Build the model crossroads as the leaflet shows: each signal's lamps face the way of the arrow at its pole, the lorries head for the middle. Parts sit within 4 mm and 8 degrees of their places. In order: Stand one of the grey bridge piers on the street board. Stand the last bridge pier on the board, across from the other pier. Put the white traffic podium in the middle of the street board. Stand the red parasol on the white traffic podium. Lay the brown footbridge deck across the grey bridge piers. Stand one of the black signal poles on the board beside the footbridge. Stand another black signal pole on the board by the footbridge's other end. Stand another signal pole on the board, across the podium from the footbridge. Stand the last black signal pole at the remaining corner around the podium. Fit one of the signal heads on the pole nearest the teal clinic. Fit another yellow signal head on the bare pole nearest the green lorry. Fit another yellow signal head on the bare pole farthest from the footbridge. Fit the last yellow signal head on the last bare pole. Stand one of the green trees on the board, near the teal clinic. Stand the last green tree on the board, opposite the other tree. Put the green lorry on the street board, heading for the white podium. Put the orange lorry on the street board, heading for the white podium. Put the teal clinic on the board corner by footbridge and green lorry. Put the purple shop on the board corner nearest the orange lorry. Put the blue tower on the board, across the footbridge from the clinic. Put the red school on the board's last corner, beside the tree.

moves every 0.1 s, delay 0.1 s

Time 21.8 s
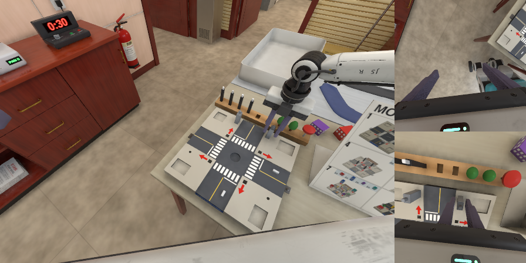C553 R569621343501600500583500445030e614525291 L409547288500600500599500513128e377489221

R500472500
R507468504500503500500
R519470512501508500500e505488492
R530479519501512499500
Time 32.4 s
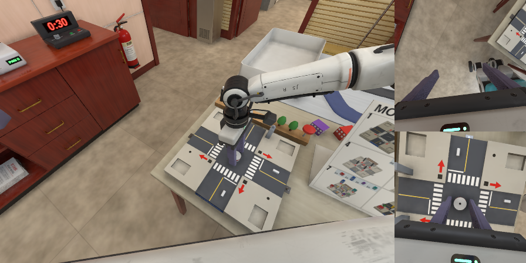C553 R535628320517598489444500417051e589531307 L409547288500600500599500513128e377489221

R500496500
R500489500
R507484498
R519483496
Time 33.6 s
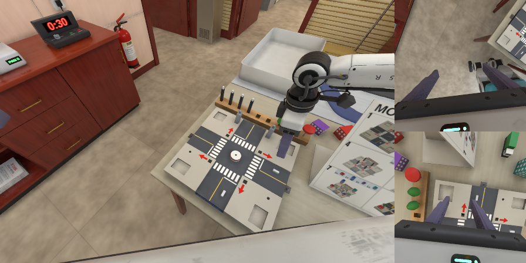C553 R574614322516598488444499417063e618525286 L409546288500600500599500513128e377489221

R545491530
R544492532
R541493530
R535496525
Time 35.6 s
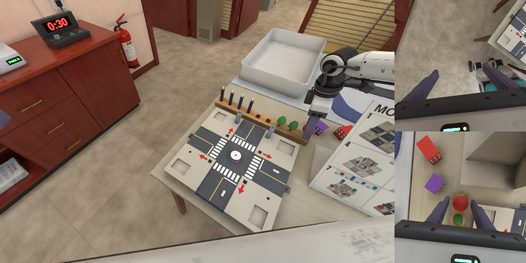C553 R605622344518598488444500417059e618529286 L409547288500600500599500513128e377489221

R500500500500500500460
R500500500500500500490
R500500500500500500490
R500500500500500500490
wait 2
R500494500
R499486499
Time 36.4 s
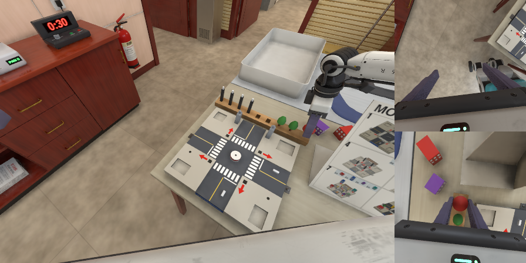C553 R605622344518598488444500417041e618529286 L409547288500600500599500513128e377489221

R495481494
R488479487
R478484475
R470491467
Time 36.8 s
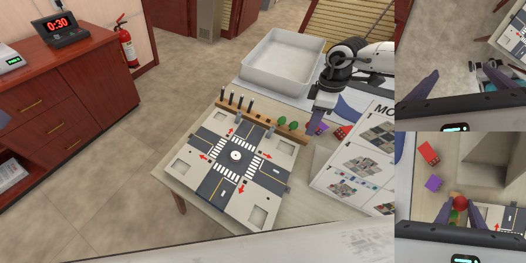C553 R601614340518598489445501417041e621526283 L409547288500600500599500513128e377489221

R464495466
R459496469
R455496476e492494510
R452497482e485492518
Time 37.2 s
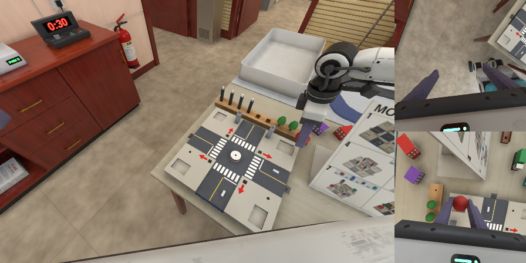C553 R584611325518598489445501417041e623525280 L409547288500600500599500513128e377489221

R450497488e478491524
R450497492
R449496496
R449497498500500501500
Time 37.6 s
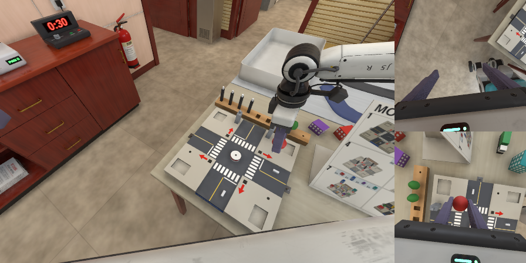C553 R562610320519598489444501417041e614521290 L409547288500600500599500513128e377489221

R450498499
R452499498
R460501499
R470504500e476498512
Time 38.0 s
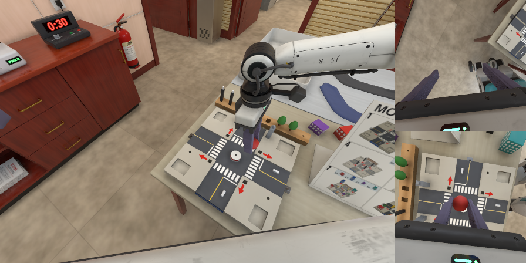C553 R541609320518598489445501417041e598521302 L409547288500600500599500513128e377489221

R483507499e485501507
R493508500e495504503
R499506500e499504501
Re500500500
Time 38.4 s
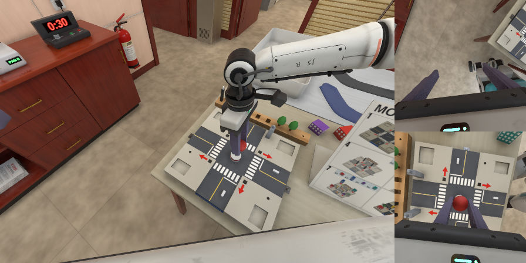C553 R534612320518598489444500417041e590522306 L409547288500600500599500513128e377489221

hold
hold
hold
R501500501
hold
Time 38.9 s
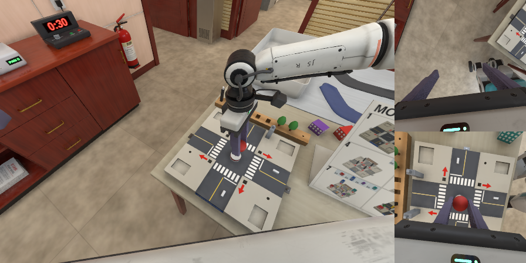C553 R534612319518598489445500417041e590522306 L409547288500600500599500513128e377489221

R501502501
R500504500
R500505500
R500505500
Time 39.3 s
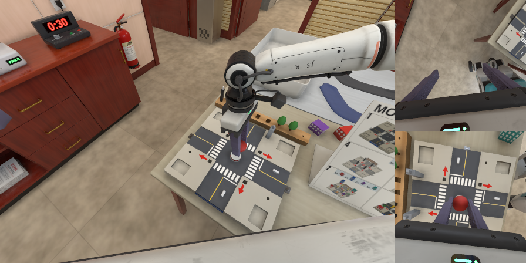C553 R534613320518598489444500417041e590522306 L409547288500600500599500513128e377489221

R500505500
R500504500
R500504501
R500505500
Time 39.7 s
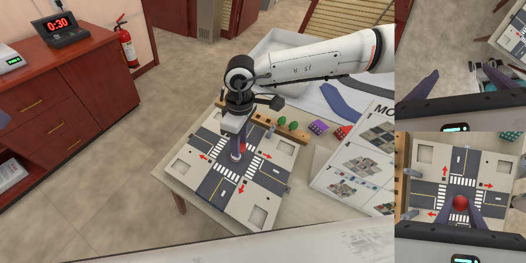C553 R535615320518598489444500417041e590523306 L409547288500600500599500513128e377489221

R500505500
R500505500
R500505500
R500504500
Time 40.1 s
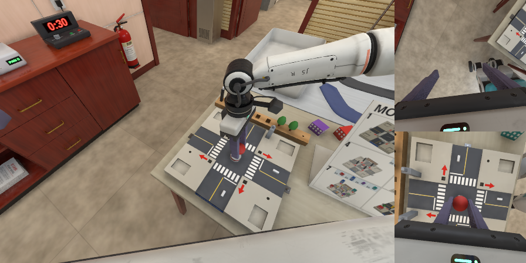C553 R535618320518598489444500417041e590524306 L409547288500600500599500513128e377489221

hold
hold
R500500500
hold
hold
hold
R500500500500500500516
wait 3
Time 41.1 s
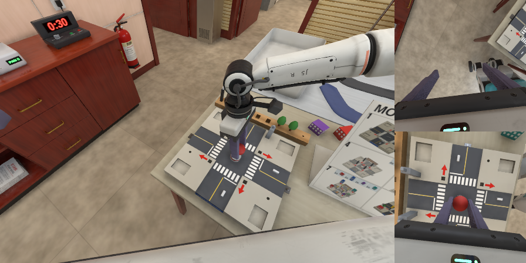C553 R535618320518598489444500417041e589525306 L409547288500600500599500513128e377489221

hold
hold
hold
R500495500
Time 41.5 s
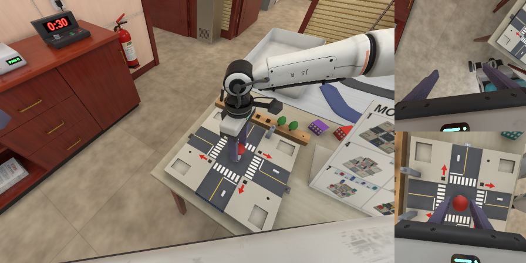C553 R535618320518598489444500417057e589525306 L409547288500600500599500513128e377489221

R500489500
R500479499
R502471498
R515473490
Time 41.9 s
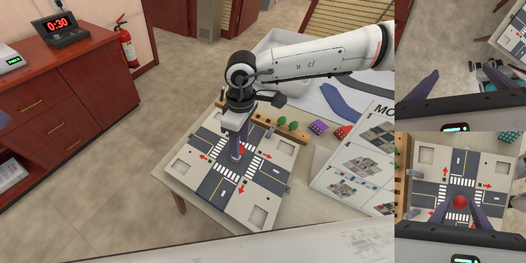C553 R535611320517598489445501417057e590522306 L409547288500600500599500513128e377489221

R530482480
R539493474
R542503472499500500494
R542508471
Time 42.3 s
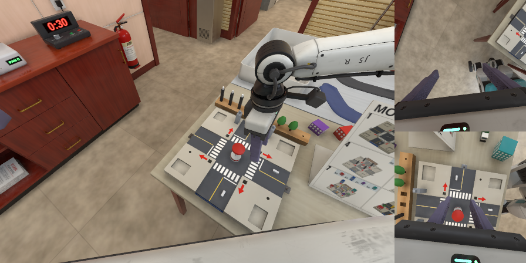C553 R548605311517598489445501417057e603519298 L409547288500600500599500513128e376489221

R542509471e537505466
R542509473e536509462
R543509474e537514455
R545510475e535517449
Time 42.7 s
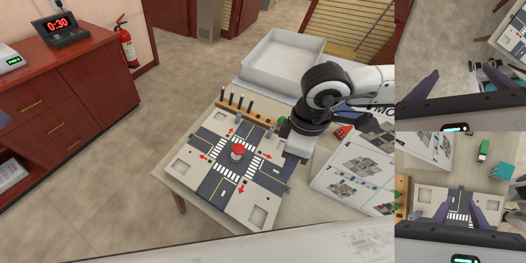C553 R567609298517598489445500417051e621522282 L409547288500600500599500513128e377490221

R545510478
R546510481500500499500
R547509482
R547508481
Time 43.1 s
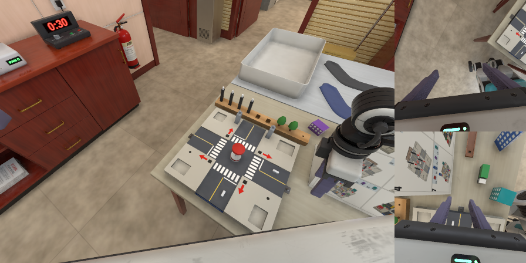C553 R587613289517598489445500417051e635532257 L409547288500600500599500513128e376490221

R547508479
R545508475
R542508471
R539508468
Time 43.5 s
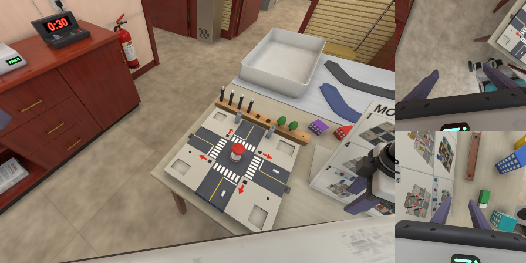C553 R607617278516598489444500417051e637541227 L409547288500600500599500513128e376490221

R537509466
R535509464e478500446
R533509462e475497449
R530510468e479493462
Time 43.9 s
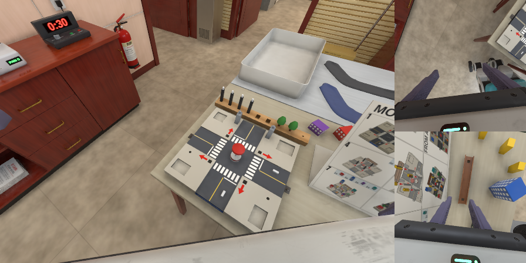C553 R623621263517598489445500417051e629543200 L409547288500600500599500513128e376490221

R527511476e488484479
R520511485e497478493
R512511492e503479502
R505507497e503488504
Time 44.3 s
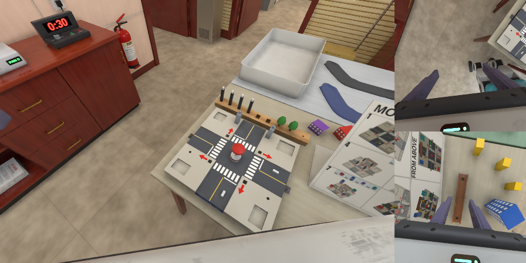C553 R634626253517598489445500417051e623536189 L409547288500600500599500513128e377490221

R501502499
hold
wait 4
R500500501
hold
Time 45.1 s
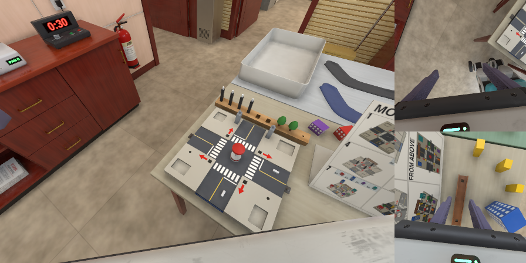C553 R634627253517598489445500417051e624533190 L409547288500600500599500513128e377489221

hold
R501508500
R501515500
R501515501
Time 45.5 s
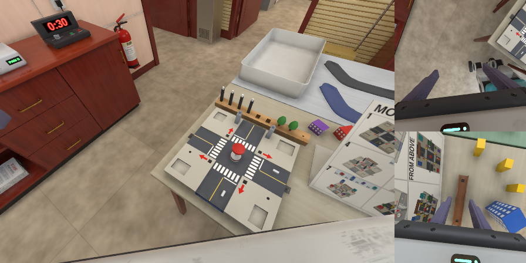C553 R635628253518598489444500417051e625533191 L409547288500600500599500513128e377489221

R501511500500501500460
R500506500500501500460
R499502500500500500460
hold
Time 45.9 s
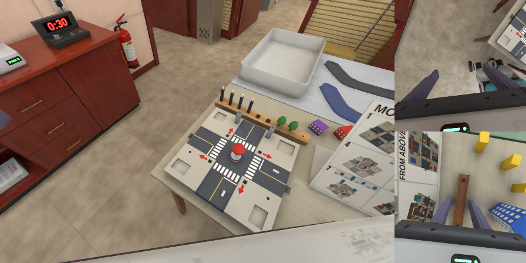C553 R635633253517598488444500417051e626534193 L409547288500600500599500513128e377489221

hold
R500500500500500500471
hold
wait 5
R499494501
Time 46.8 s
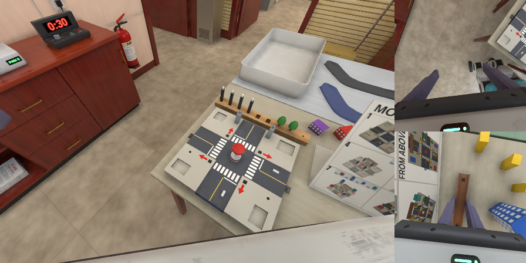C553 R635633253517598488444500417029e626534193 L409547288500600500599500513128e377489221

R496488504e499500498
R488485510e502504504
R478485519
R470486528
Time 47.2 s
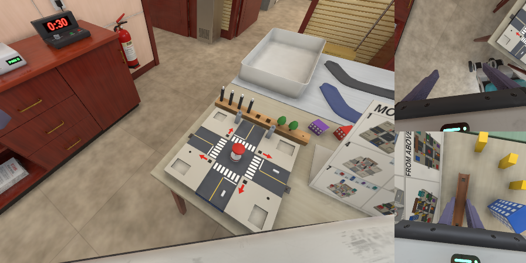C553 R632629255517598489444500417029e626534194 L409547288500600500599500513128e377489221

R464488533
R462488534e519508546
R462488535e517506552
R461489535e514503558
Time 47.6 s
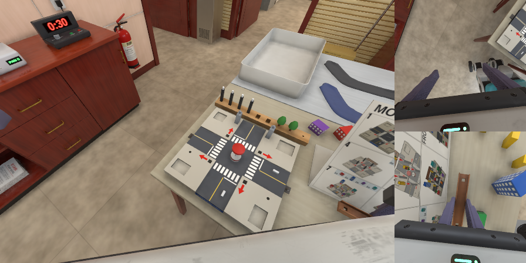C553 R617623269518598488444500417029e634537210 L409547288500600500599500513128e377489221

R460489534500499501500
R460489533
R460489532
R460489534
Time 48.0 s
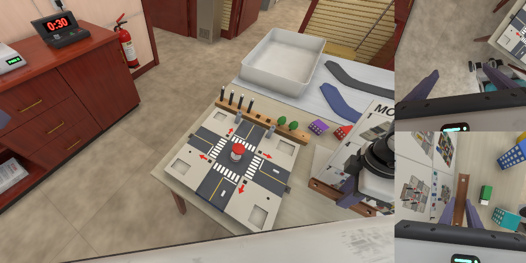C553 R600618284518598488445500417029e638536238 L409547288500600500599500513128e377489221

R461488535
R464488537
R466489539e476486552
R467489541
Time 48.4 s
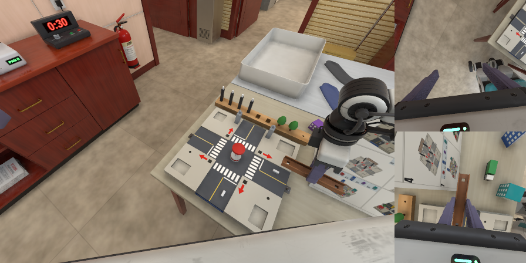C553 R583613299518598488444500417029e632531266 L409547288500600500599500513128e377489221

R470488542
R473488543
R476489545
R478489547
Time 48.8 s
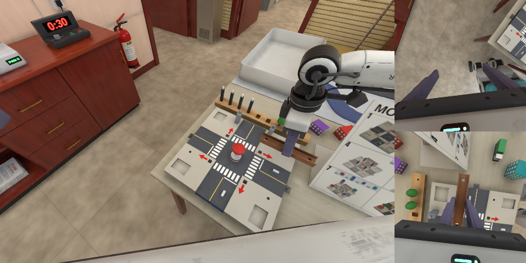C553 R569608318517598488444500417029e619526286 L409547288500600500599500513128e377489221

R481490548e467493528
R483492548
R484496547
R487505537
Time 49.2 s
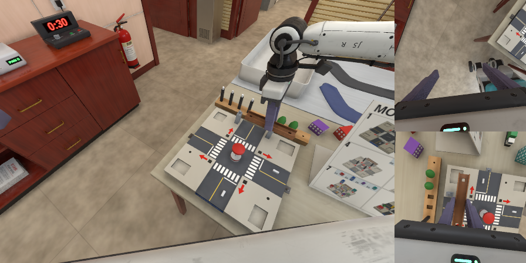C553 R560604339517598487444499417029e604524299 L409547288500600500599500513128e377489221

R491513525
R497514513
R500511504
R501506501
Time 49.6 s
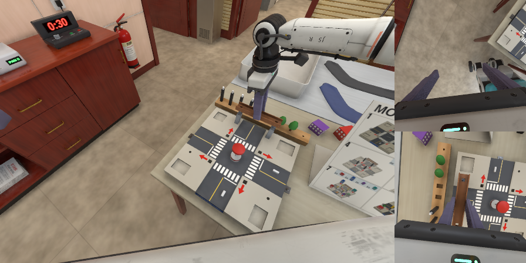C553 R555608351517598488444499417029e594527305 L409547288500600500599500513128e377489221

hold
hold
hold
R500501500
R501502500
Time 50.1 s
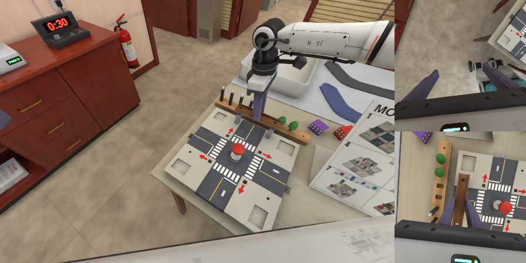C553 R555609351517598489445500417029e594528305 L409547288500600500599500513128e377489221

R501503500
R501504500
R500505500
R500505500
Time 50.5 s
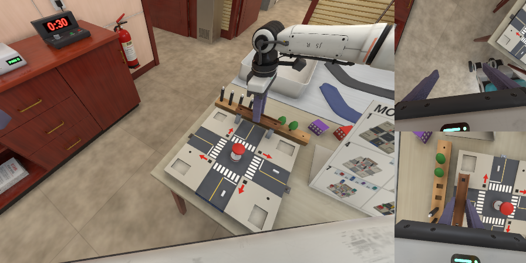C553 R556611351517598489445500417029e594528305 L409547288500600500599500513128e377489221

R500504500
R500504500
R500504500
R500504500
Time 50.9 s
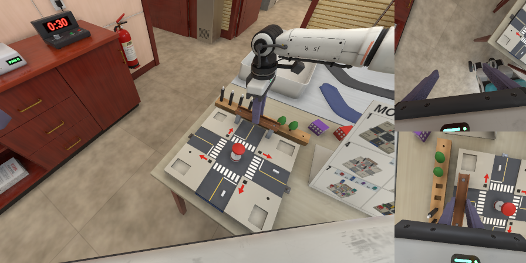C553 R556613351517598489445500417029e594529305 L409547288500600500599500513128e377489221

R500503500
R500502500
hold
hold
R500500500500500500500
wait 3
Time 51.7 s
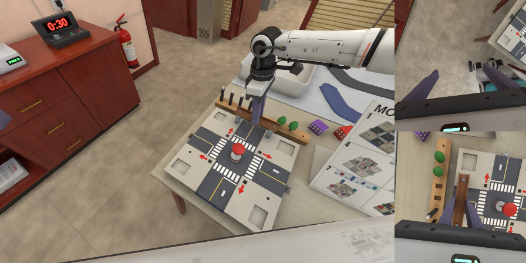C553 R556613351517598489444500417029e593530305 L409547288500600500599500513128e377489221

R500500500500500500515
hold
hold
hold
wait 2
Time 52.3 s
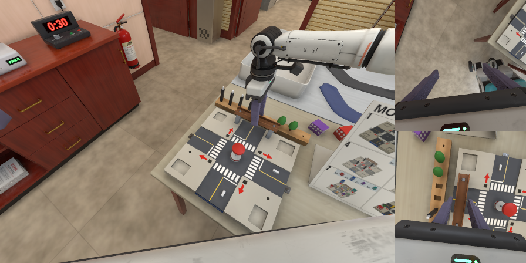C553 R556614351517598489444500417044e593530305 L409547288500600500599500513128e377489221

R500498500
R500493500
R500487503500500501500
R500482511501501503500
R500482523503501505488
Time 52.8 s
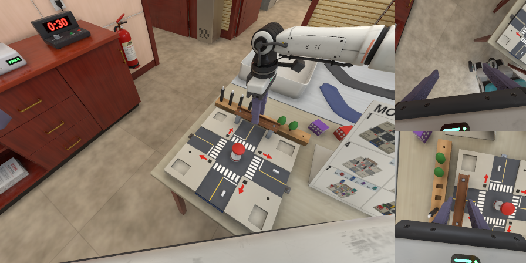C553 R556611352517598489445500417044e594529305 L409547288500600500599500513128e377489221

R500488536505500507500
R500494543506499508500
R500498539506499508500
R500502531505500506500
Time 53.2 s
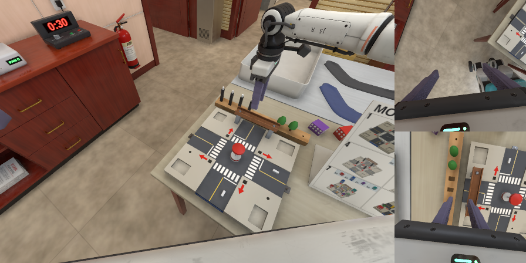C553 R556605366507600494444499417038e591528306 L409547288500600500599500513128e377489221

R500506520504500504500
R499508511
hold
hold
